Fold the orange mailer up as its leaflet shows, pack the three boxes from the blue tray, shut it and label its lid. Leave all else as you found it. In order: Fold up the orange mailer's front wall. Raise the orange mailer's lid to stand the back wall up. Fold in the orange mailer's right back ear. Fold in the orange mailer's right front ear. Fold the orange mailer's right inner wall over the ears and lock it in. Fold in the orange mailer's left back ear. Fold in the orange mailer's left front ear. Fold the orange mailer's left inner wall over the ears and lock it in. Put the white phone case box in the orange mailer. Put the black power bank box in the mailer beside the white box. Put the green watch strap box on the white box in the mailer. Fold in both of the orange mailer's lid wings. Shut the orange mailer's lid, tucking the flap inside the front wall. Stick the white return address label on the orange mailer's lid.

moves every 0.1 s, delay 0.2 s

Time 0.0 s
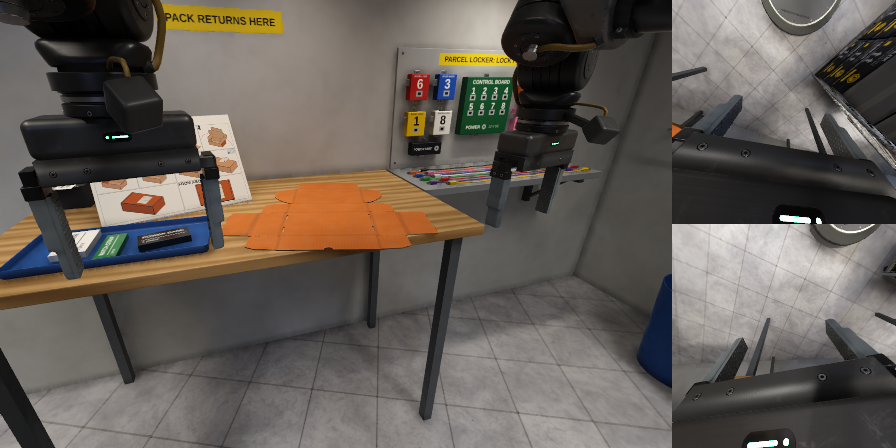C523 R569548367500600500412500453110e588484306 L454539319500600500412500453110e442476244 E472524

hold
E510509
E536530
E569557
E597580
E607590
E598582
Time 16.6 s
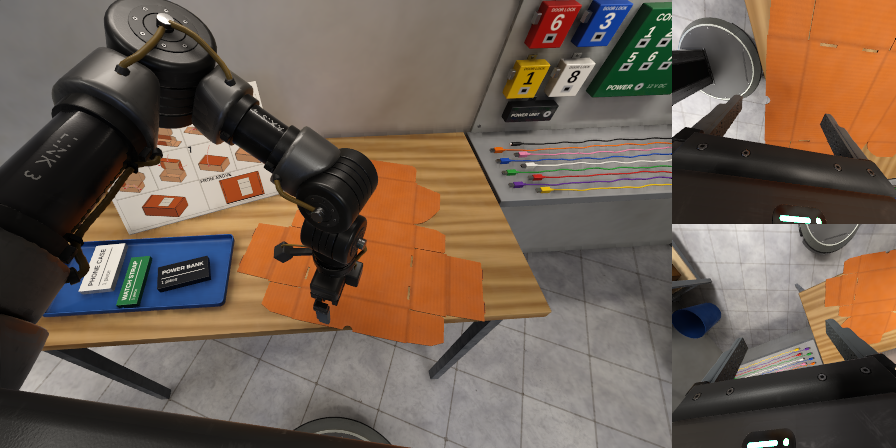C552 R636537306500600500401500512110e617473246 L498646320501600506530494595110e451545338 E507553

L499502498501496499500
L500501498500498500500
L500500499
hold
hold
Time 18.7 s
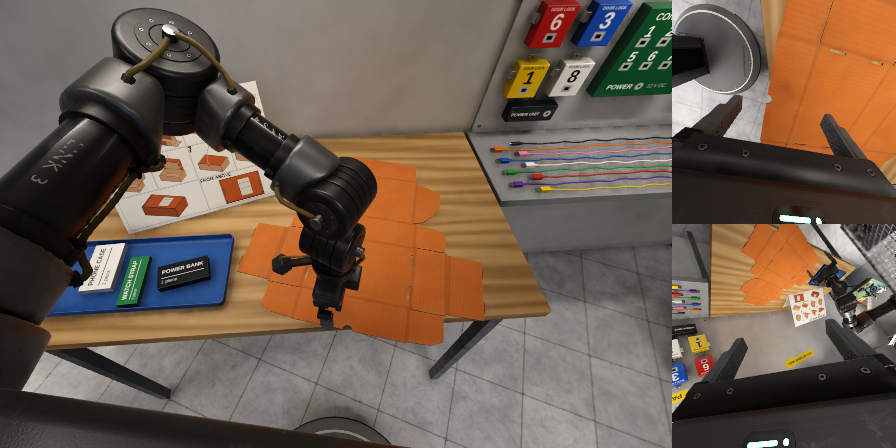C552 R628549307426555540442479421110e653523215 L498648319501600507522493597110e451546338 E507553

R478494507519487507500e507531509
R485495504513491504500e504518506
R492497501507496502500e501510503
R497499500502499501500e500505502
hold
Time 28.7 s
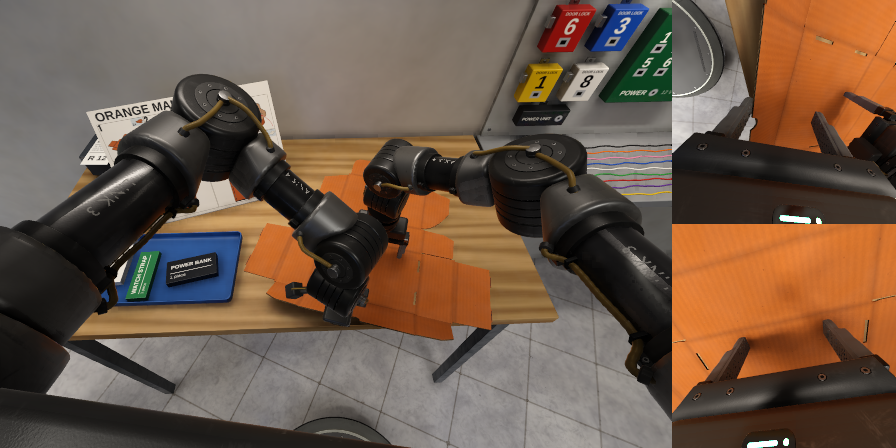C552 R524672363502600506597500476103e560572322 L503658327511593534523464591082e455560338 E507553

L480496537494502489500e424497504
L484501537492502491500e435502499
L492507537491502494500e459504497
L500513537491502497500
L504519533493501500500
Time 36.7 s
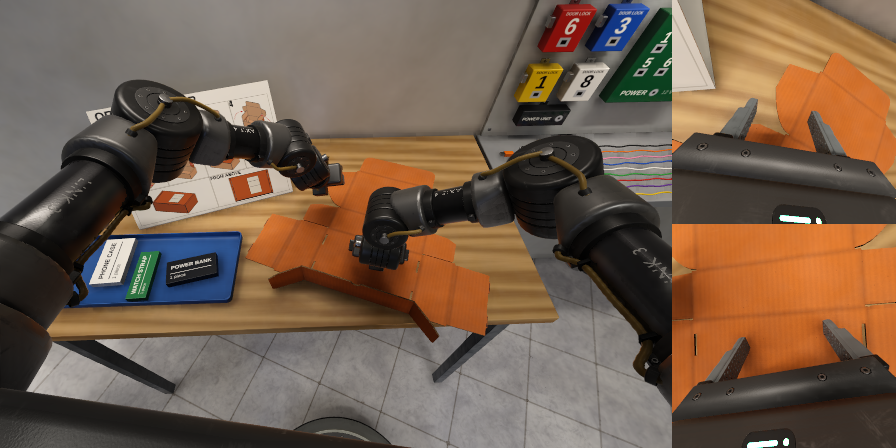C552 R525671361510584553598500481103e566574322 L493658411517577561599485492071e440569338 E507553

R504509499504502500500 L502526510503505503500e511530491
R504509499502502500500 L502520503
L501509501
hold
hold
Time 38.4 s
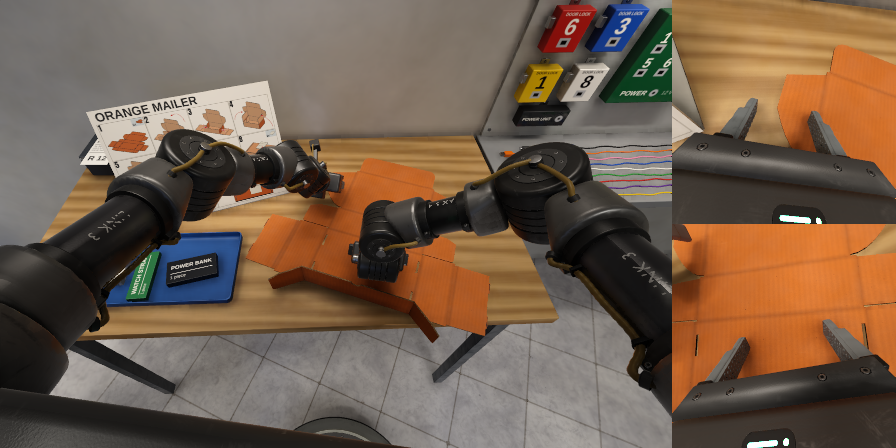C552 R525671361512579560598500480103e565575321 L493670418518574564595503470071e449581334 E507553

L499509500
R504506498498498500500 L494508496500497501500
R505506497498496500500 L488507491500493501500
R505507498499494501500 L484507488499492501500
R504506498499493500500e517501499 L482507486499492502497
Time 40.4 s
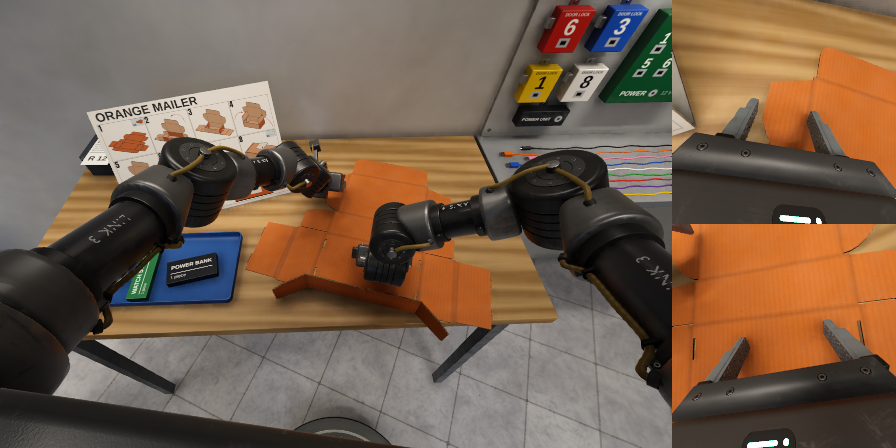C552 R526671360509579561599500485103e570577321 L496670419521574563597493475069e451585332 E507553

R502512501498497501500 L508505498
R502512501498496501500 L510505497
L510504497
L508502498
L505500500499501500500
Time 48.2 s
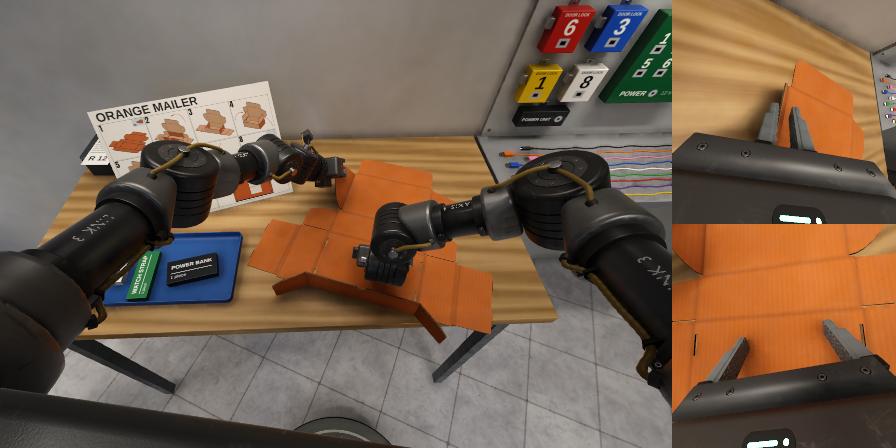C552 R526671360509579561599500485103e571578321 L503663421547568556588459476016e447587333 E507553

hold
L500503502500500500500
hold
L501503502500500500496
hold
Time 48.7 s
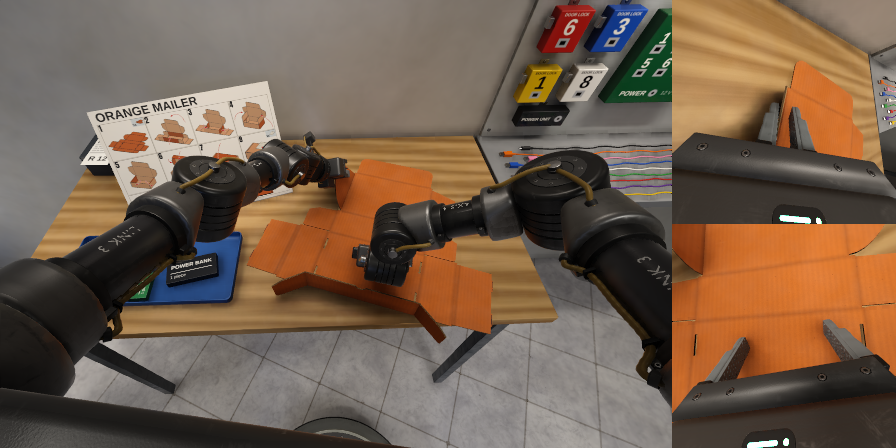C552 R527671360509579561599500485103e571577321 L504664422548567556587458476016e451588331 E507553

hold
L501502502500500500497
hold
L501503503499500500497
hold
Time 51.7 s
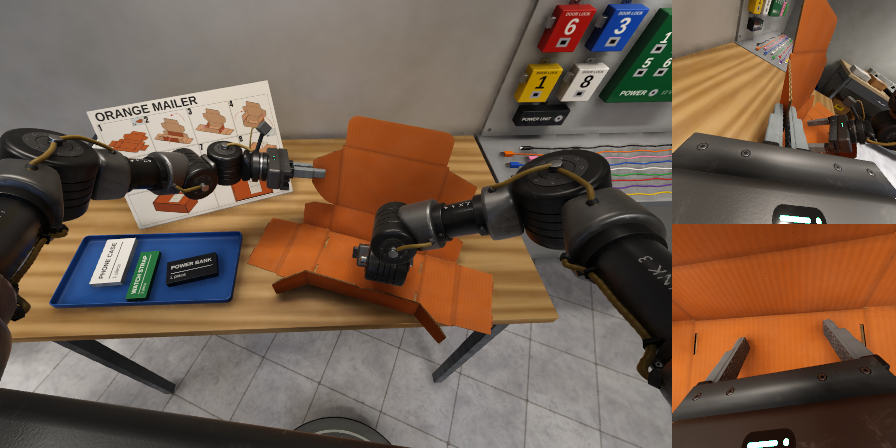C552 R527671360510579561599500485104e571577321 L491631388596526509514480403006e402575331 E507553

L501503491508518506500
L501503491508518506506
L502503492507518506500
L503503495506518506500
L504503497505518506500
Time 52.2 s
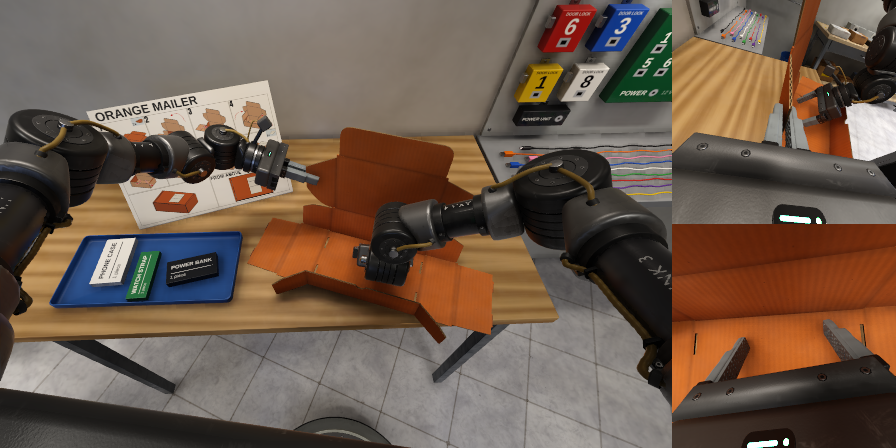C552 R527671360510579561599500485104e571577321 L488630383592535485486496401006e408570334 E507553

L505504498505518506500
L505504499504518506500
L505504500502512505506
L505504501500505503500
hold
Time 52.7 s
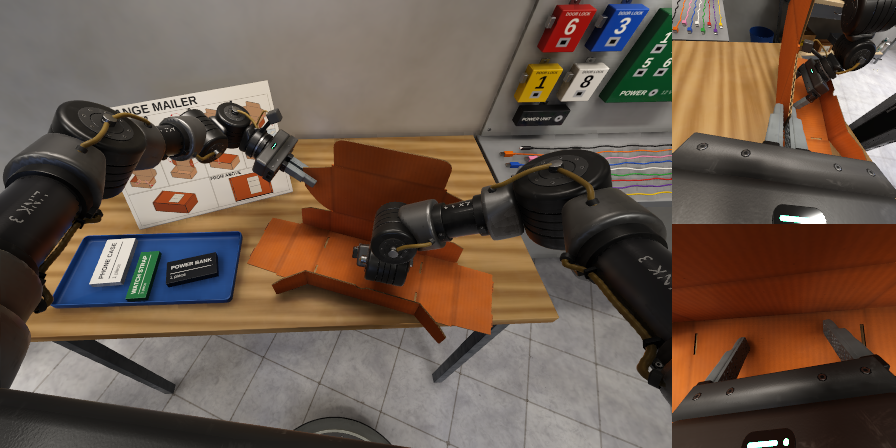C552 R527671360509579561599500485104e571577321 L487630381581546463457503410005e422572337 E507553

hold
L503504501499500501506
hold
hold
L501502502500500500500
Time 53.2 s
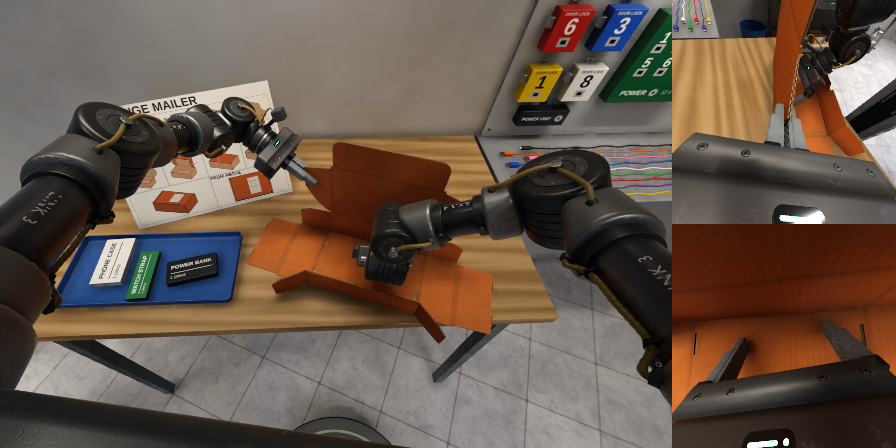C552 R527671360509579561599500485104e571577321 L487630381579547462455503411003e422572337 E507553

hold
L501502503
hold
hold
hold
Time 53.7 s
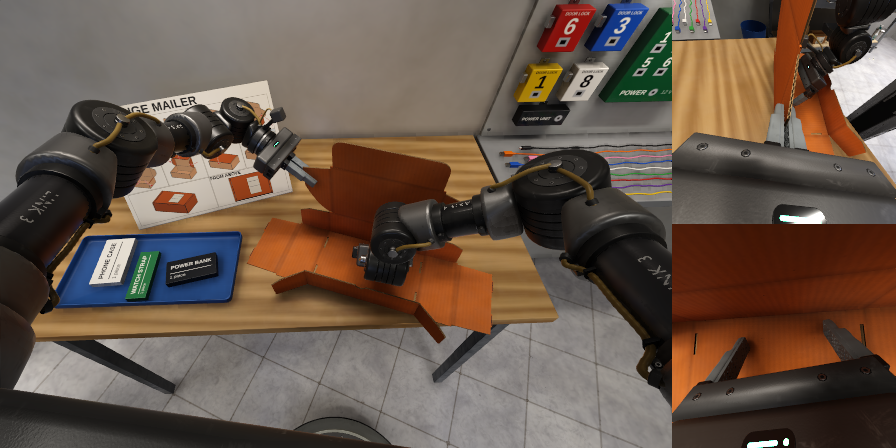C552 R527671360509579561599500485104e571577321 L487630381580547462455504411003e421571337 E507553

L500502502500500500500
hold
hold
hold
L500502503499500500510
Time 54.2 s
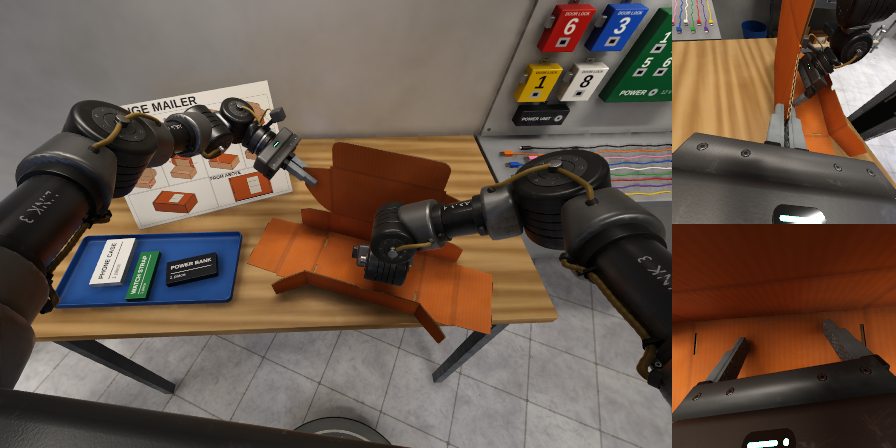C552 R527671360509579561599500485104e571577321 L487630381580547463455505411003e421571337 E507553

L500502503499500500506
L500502502499501500506
L505499500498500503500
L512495498498499506500
L515492497497495507500
L513492497494489508503
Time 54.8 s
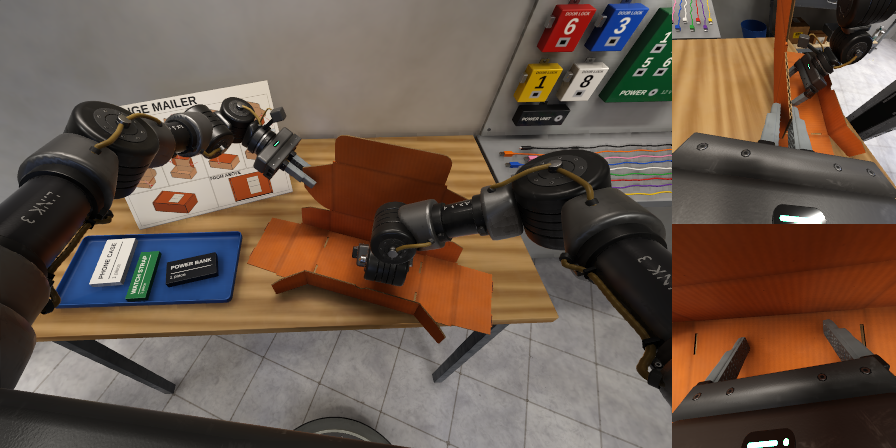C552 R527671360509579561599500485104e571577321 L488630381579549462456501410012e422568338 E507553

L509492498492486509500
L506492500492485509500e485468500
L510492499495488508500e487474498
L516491497497492508500e497477499
L520491496501498506500e506482501
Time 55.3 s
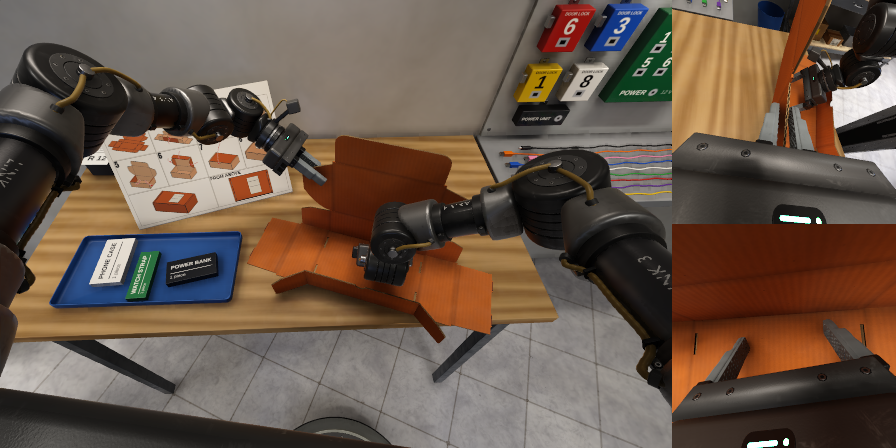C552 R527671360509579561599500485104e571577321 L494625379578557473477486404015e415551339 E507553

L521493496505503504500e508487501
L518496497509507501500e507492501
L512500499511510498500e505498501
L507501501509509497500e502502501
hold
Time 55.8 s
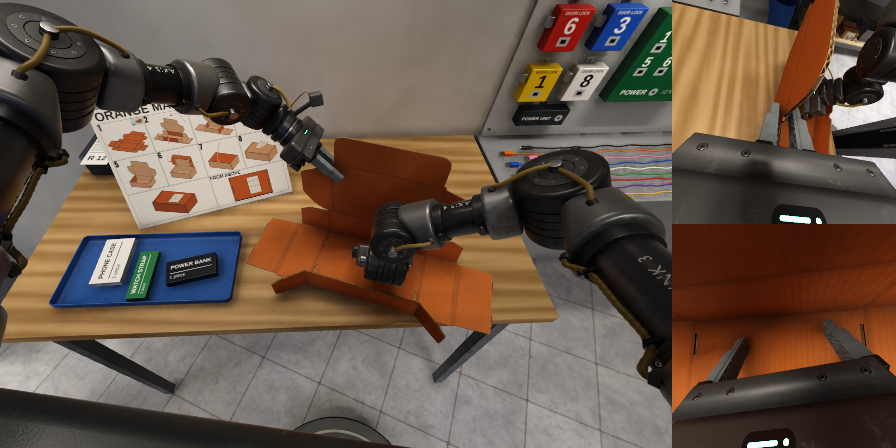C552 R526671360509579561599500485104e571577321 L503621375573564478476493403015e418545339 E507553

hold
L500502503500500500485
hold
hold
hold
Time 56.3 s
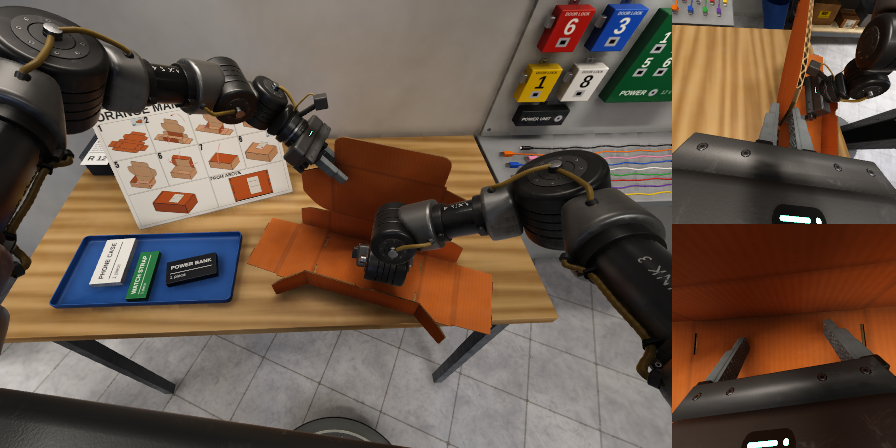C552 R527671360509579561599500485104e571577321 L504621375573564477470500405010e419546339 E507553

hold
L500503502
L500505503498500500500
L501507503
R500511501498499501483 L501509503497500501500
R500498501498503502500
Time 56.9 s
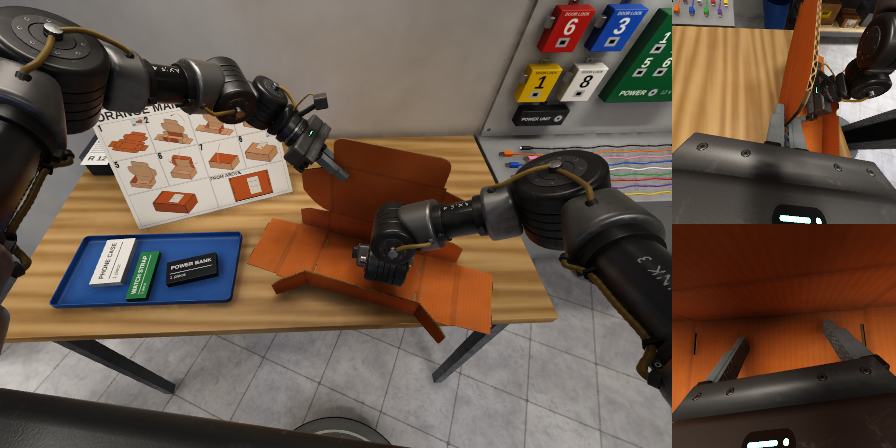C552 R526671360509579561599500485104e571577321 L504621376573564478470501405003e419546340 E507553

R500478500499509503463 L500509502
R509465498500510506500
R524468491499506510470
R538479487499501512500
R545488485499498513478
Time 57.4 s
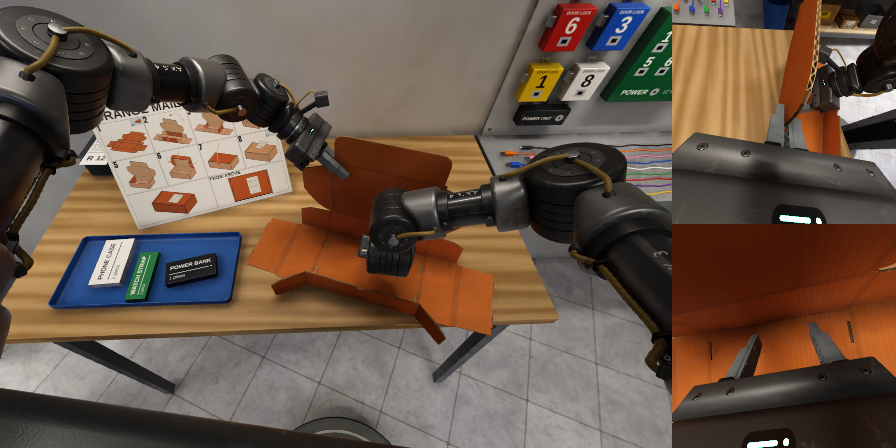C552 R531660357509581559596508474053e579573320 L505620376573564477470500405003e420546339 E507553

R546492484499496513500e584487470
R545492483499495513480
R543491484498495514500
R542491486496495515492
R537492490494495515500
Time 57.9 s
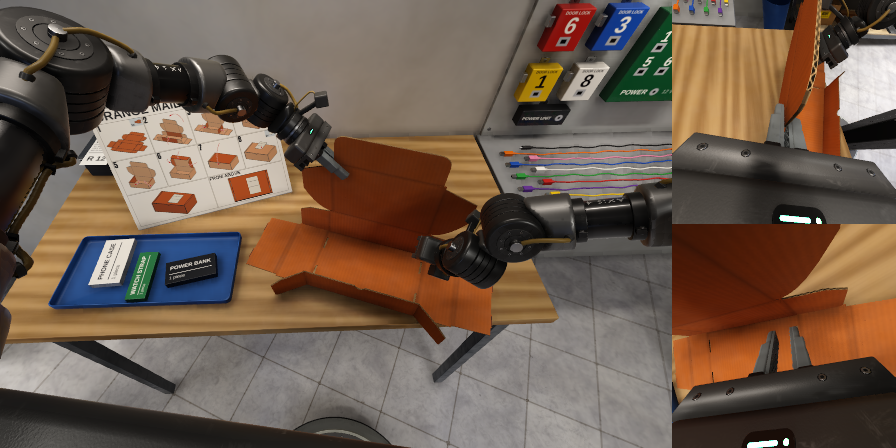C552 R554655348487582556593529479015e620567304 L504621376573564477470500405003e420546339 E507553

R530494495491495514500
R522496499489494513500 L499509499
R518497501488494512497
R516498501487495511500
R514498502487495511495
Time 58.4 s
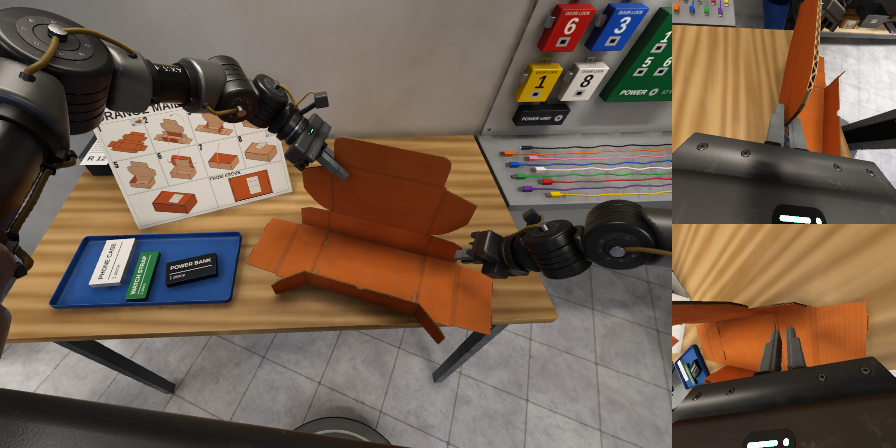C552 R569652345461583540585549481001e639562286 L504621376573564477470500405003e420546339 E507553

R514499507487495511500
R515500513488495510500
R513500524491497507500
R510503535e480500524
R503510531499499501500
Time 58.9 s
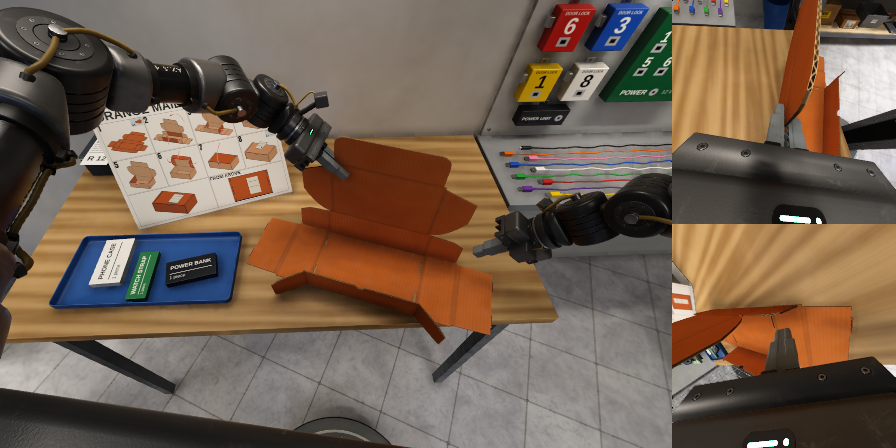C552 R577651350444581519577559476000e637561288 L504621376573564477470500405003e419546339 E507553

R493517518
R487522508500500501500
R486523505501501501500
R485518494504502499500
R483509479508503496500
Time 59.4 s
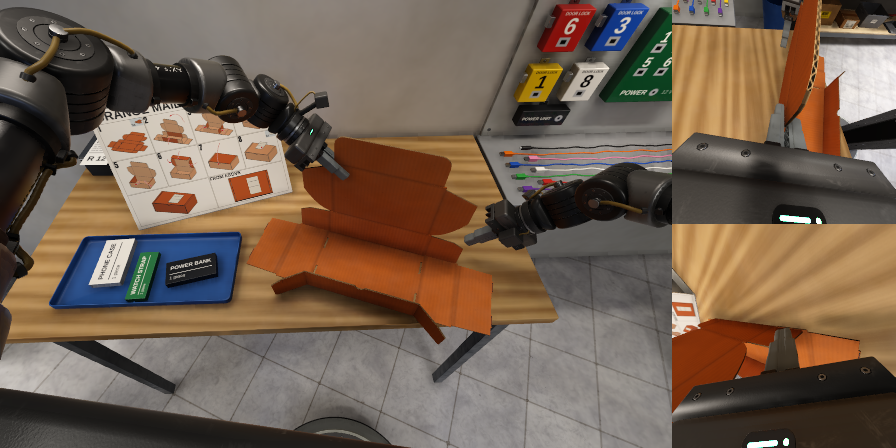C552 R574660360442580518576560476000e628568297 L504621376573564477470500405003e420546339 E507553

R482502471512504492500
R481500473513505489500
R479500479511506487500
R479501487509506486500e492501509
R480502492508505484500
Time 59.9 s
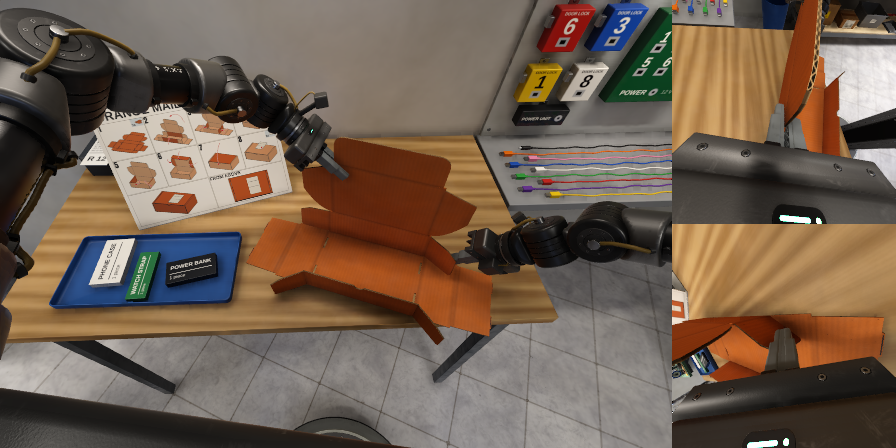C552 R564662348457582538583552481000e634570290 L504621376573564476470500405003e420546339 E507553

R481501494507505483500
R481501497506505483500
R482501499505505482500
R478502505505505482500
R470501512505505483500
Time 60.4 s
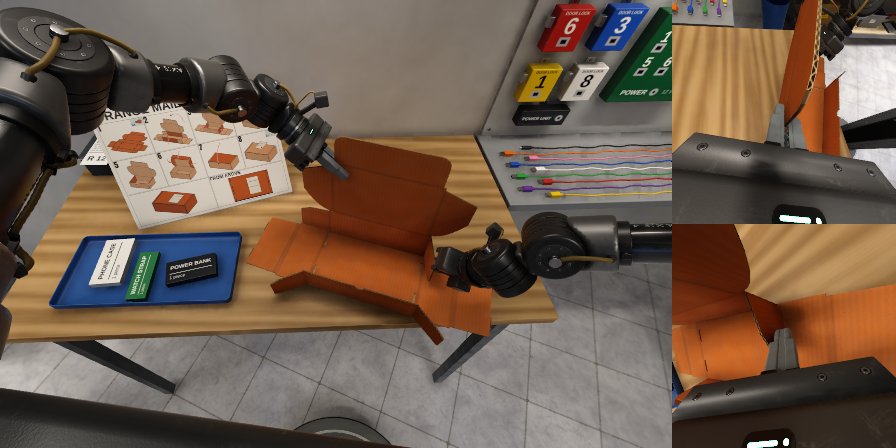C552 R554662344487585551593528478000e620571303 L504621376573564476470499405003e420546339 E507553

R468500522504505483500e414503540
R471500531502506482500e413503531
R480499527501505486500e436501518
hold
R500501504
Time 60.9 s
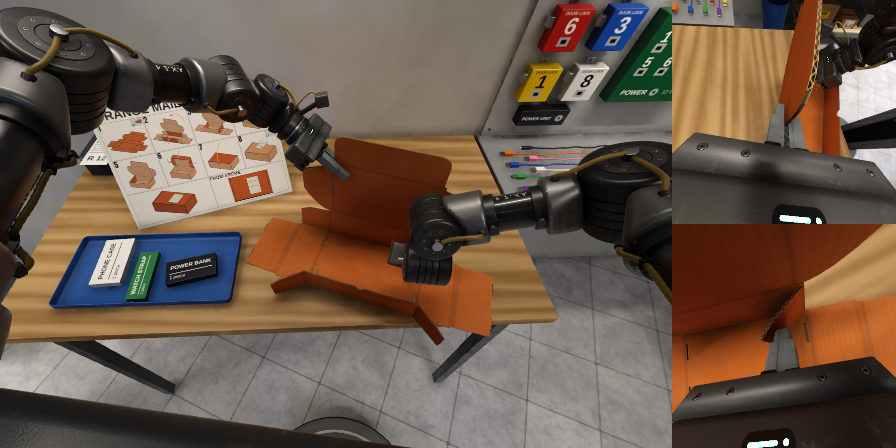C552 R540662353516581556596502471000e582572320 L504621376573564476470500405003e420546339 E507553

hold
R501501502
hold
hold
R499501503
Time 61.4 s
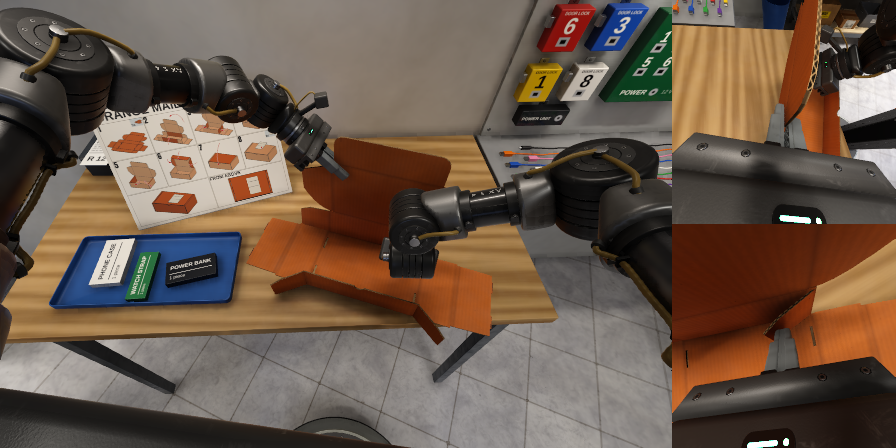C552 R540662354517581556596500471000e580572320 L504621376573564477470500405003e420546339 E507553

hold
hold
hold
R498494488494501504510e507491501
R498488474489502508516e514477503
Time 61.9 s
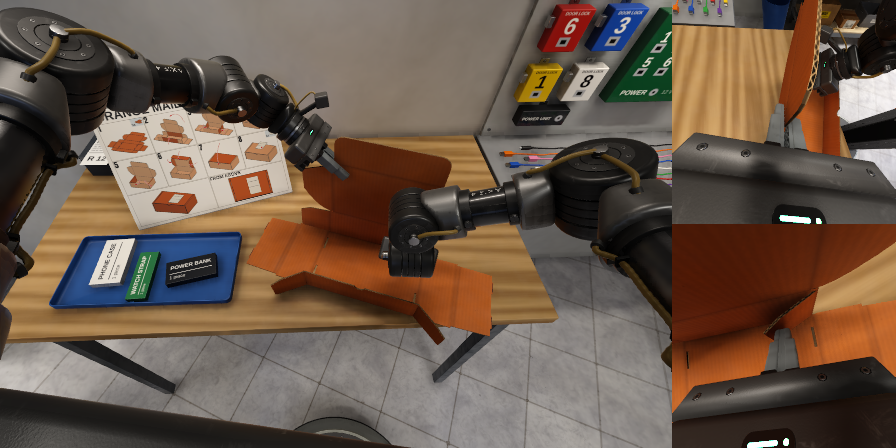C552 R540662355517581556596500470000e579573320 L504621376573564477470500405003e420546339 E507553

R500485472488505510500e517474502
R503485475489509511521e517477499
R504486478490512511500e519480498
R504486480490513510516e518483497
R504488480491513510500e519485496
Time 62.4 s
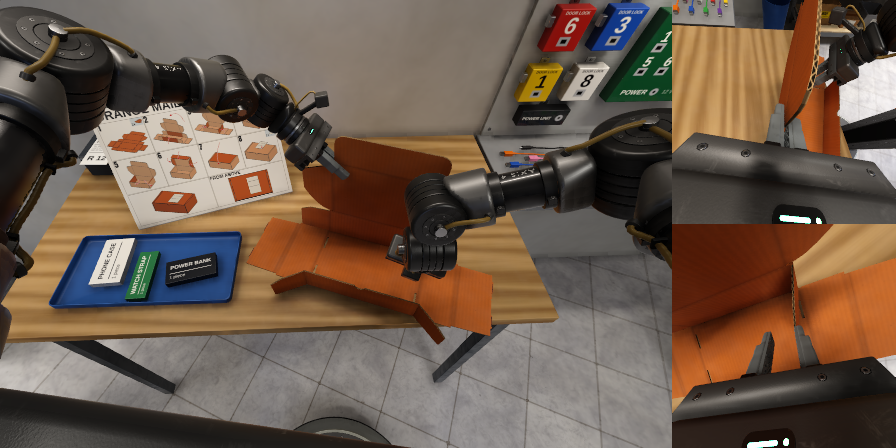C552 R540654342507592539590511458031e588561321 L504621376573564477470500405003e420546339 E507553

R503489481491513509515e518490495
R501492480491514508500e515494496
R499494480492515508514
R498497481493515507500
R497499481492515506514
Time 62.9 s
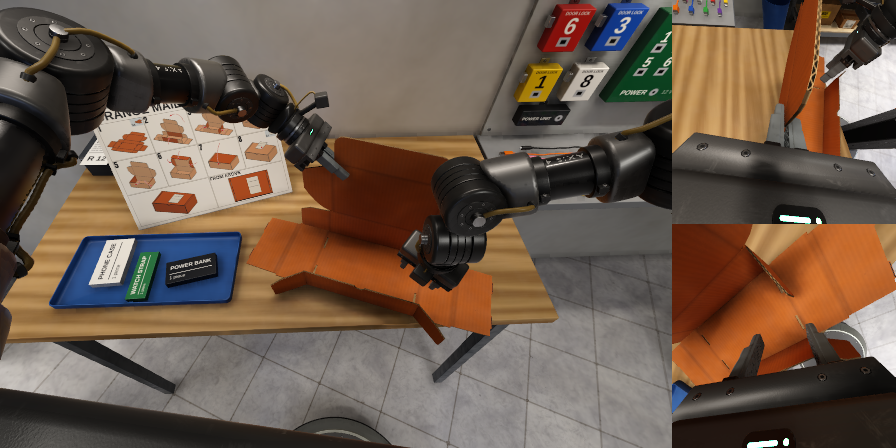C552 R541648329499597523572517432073e596556319 L504620376573564477470500405003e420546339 E507553

R496501481492515506500
R496501480493515505514
R495501480493516505500
R495504482493514505500
R497520490495509504500
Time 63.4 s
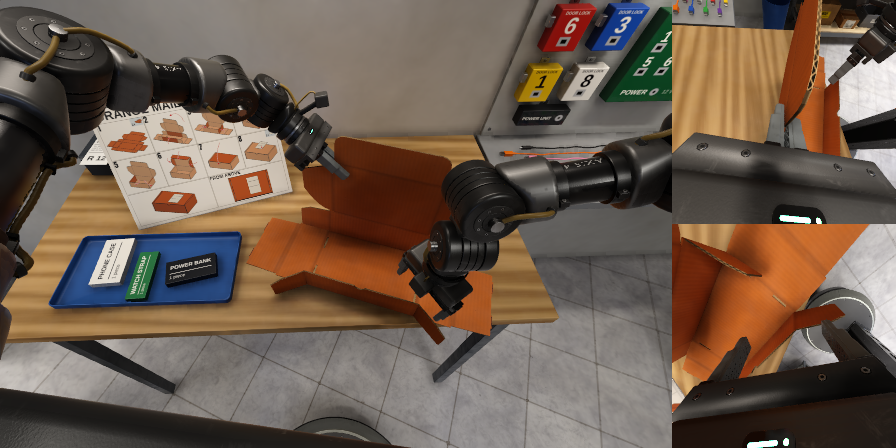C552 R539648319494599512551514415100e599558317 L504620376573564477470500405003e420546339 E507553

R500535499
R501539502500497500500
R501532503501492499500
R502519503501486499500e499509498
R502508502501483499500
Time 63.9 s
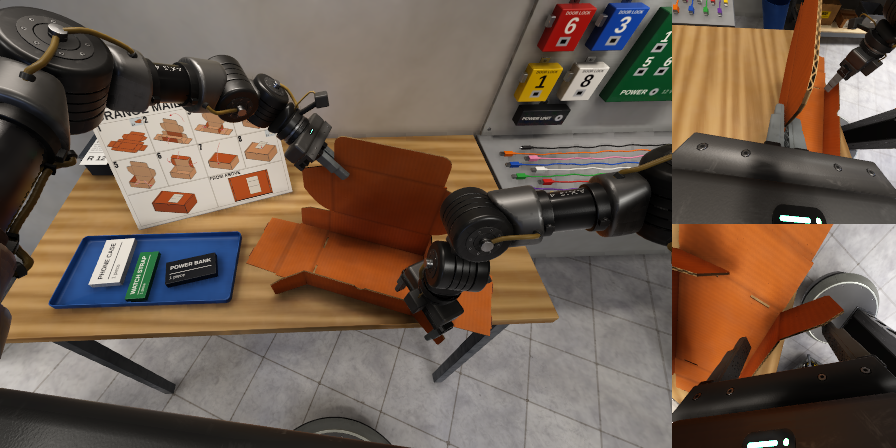C552 R539663317492599508548512413100e600571314 L504620376573564477470500405003e419546339 E507553

R504502503502482498500
R507501504502481498500
R508501506502480499500
R507501507501481499500
R506500508501481498500
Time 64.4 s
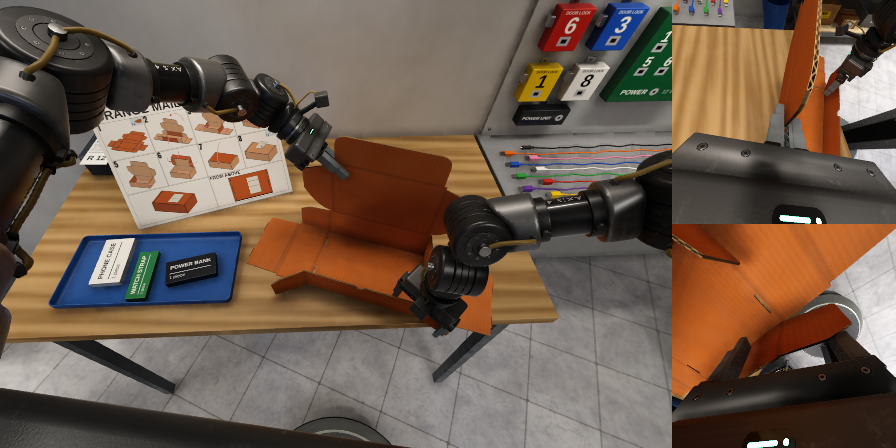C552 R542665318491599509575512435100e603570314 L504620376573564477470500405003e420546339 E507553

R505500509501481498500
R503501510502481499500
R501501510502481499500
R499501512502481498500e495493504
R496501516501482498489
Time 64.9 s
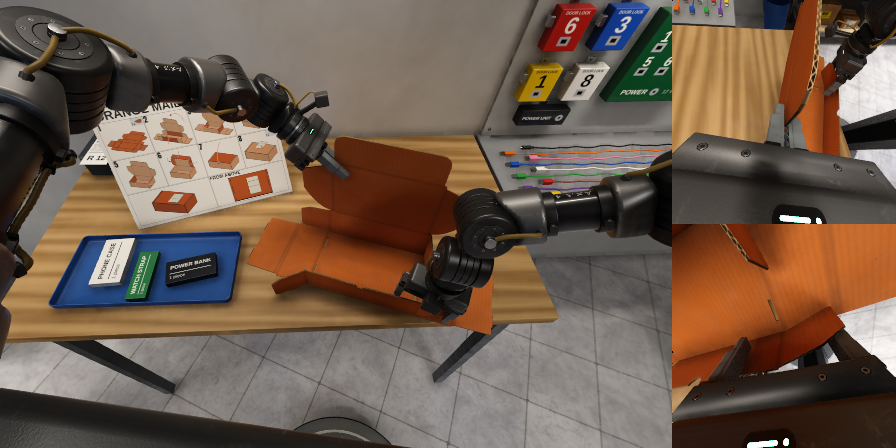C552 R544665322491599508593511465100e604568314 L504620376573564477470500404003e419546339 E507553

R488501524501489499500
R480501531501496500473
R470501529500504500500
R463501519500510501493
R460501503499509501500
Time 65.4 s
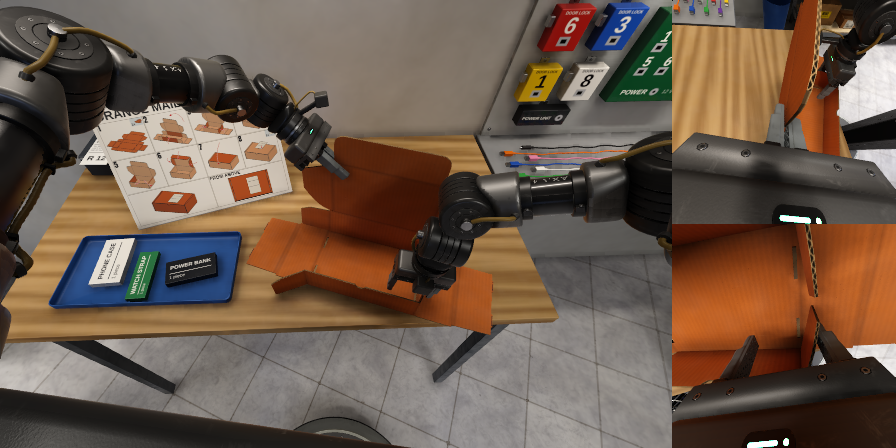C552 R536665334492599508597510480073e593567318 L504620376573564477470500405003e419546339 E507553

R465498491500505501500
R487482499504502499500
R512467513508501497500e508472503
R530463518507501496500e520465500
R540467515505501495500e526469496
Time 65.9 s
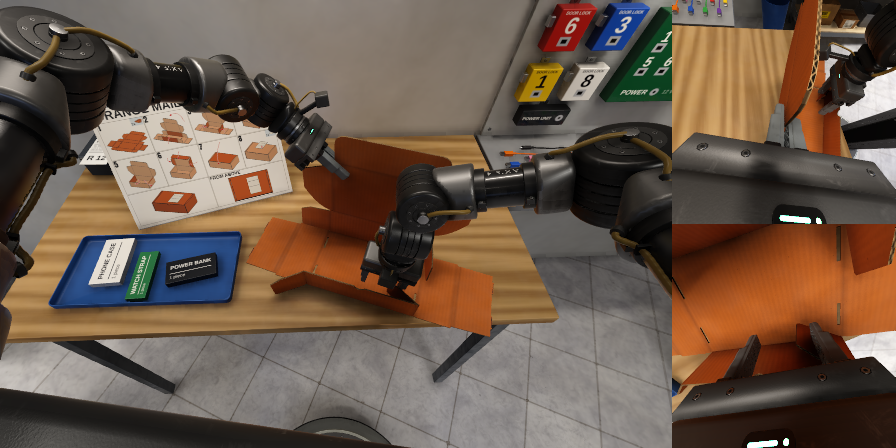C552 R526658336494599515595510471070e585563321 L504620376573564477470500405003e420546339 E507553

R546476509503500495500e533476492
R548488503501500497500e538484488
R549501495498500499500
R550510489496500500500
R550515486495500501500
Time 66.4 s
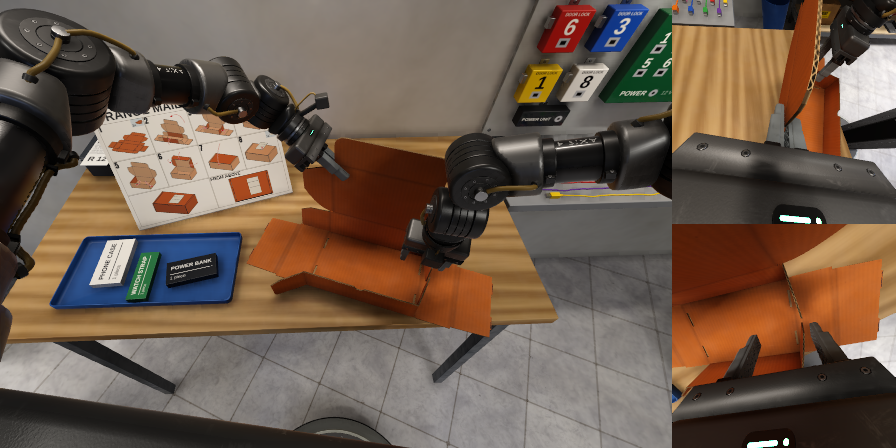C552 R549648339500598519596506471070e603553316 L504620376573564477470500405003e420546339 E507553

R548517486495500501500
R547520487495500501500
R543524487494500502500
R532534491493500504500e519517482
R521541495492500504500
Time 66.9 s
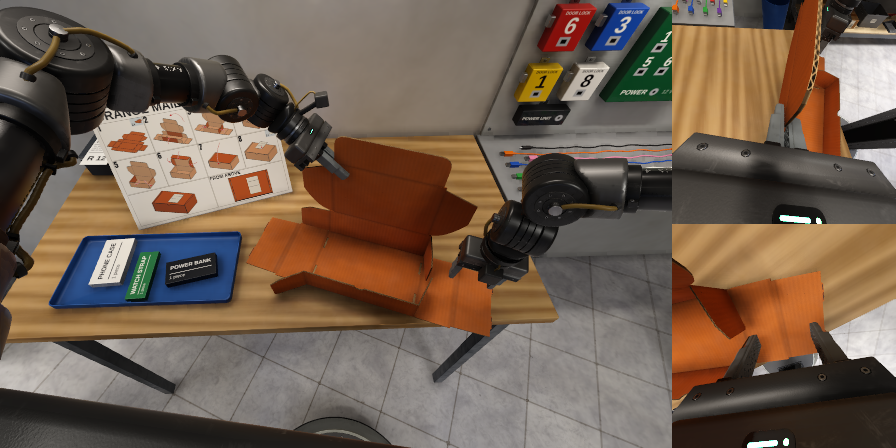C552 R576659331496600508595506470070e624558302 L504621376573564477470500405003e420546339 E507553

R510528498
R503510500498500501500
hold
hold
hold
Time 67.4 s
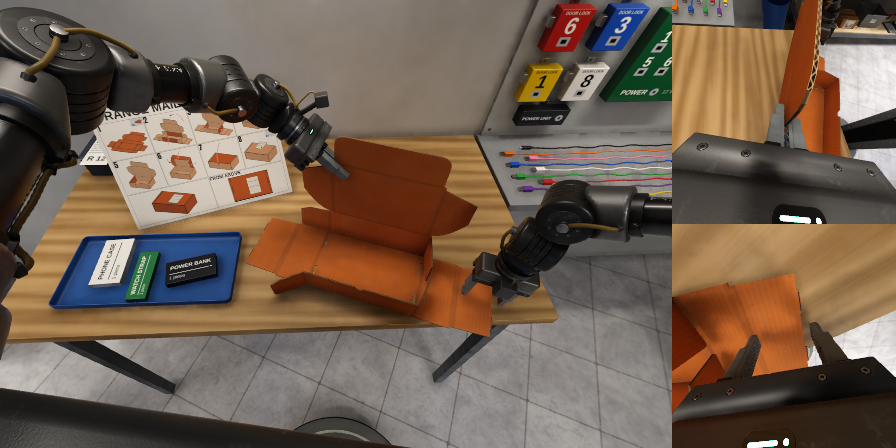C552 R581669329493600502595507470070e626565300 L504621376573564477470500405003e420546339 E507553

hold
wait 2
R500500500
hold
R500501501
hold
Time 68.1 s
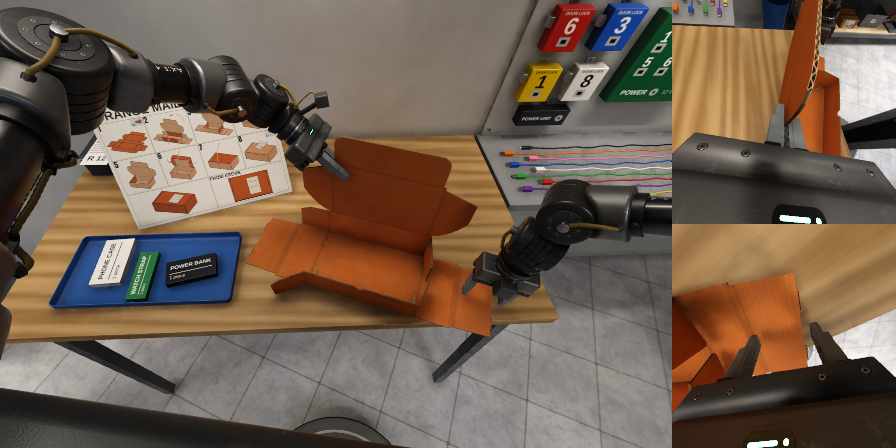C552 R581669329493600502595507470070e626565299 L504621376573564477470500405003e420546339 E507553

R498504500
R495510498
R495512498500501499500
R496510499
R496506502
R493504503
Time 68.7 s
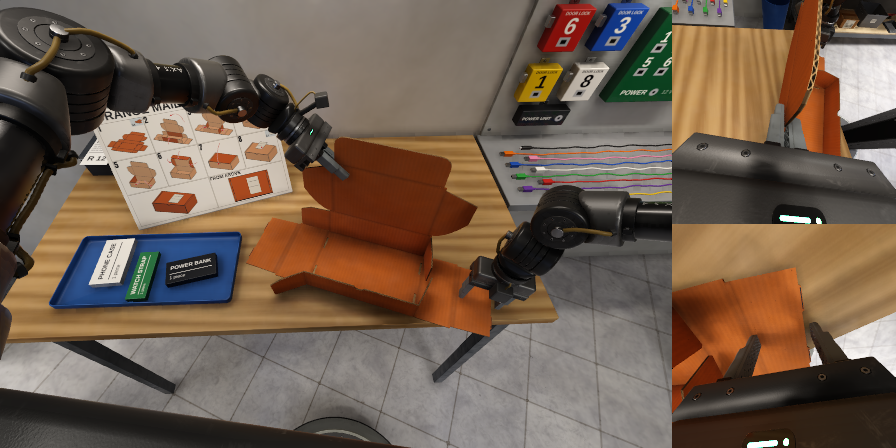C552 R579673328494600502595506469070e624567300 L504621376573564477470500405003e420546339 E507553

R490503504
R487503505
R489502504
R491499504
R492495504501500502507
